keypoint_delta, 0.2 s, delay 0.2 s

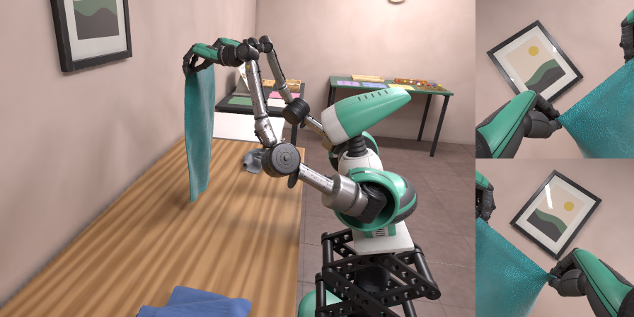R -96 184 1409, -70 72 -5, -72 -70 -4, 0, tips 15 45 124, 23 53 127, 4 44 122, -12 47 122, -28 49 109. L -148 185 1181, -62 72 31, 65 69 -32, 0, tips 16 -42 125, 22 -53 126, 5 -50 125, -12 -47 122, -28 -49 110. Base. Camera 1540, 1 39 92, 100 -3 0

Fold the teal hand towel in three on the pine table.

R501500504499501499499501499t506535480i496474487m501497498r500500500l500500500 L500500503501500500501500500t505461478i496525488m499510495r500499500l500500500 B500499500
